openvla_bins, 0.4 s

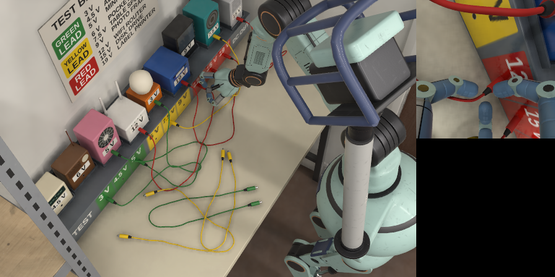R -1 -165 1891, -58 16 80, 1 -98 21, 22, tips 0 -19 133, 16 10 132, -17 9 133. Base. Camera 1541, -7 -53 -84

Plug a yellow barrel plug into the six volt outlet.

139 125 105 128 128 128 40 128 128 128 128 128 128 128 128 128 128 128 128
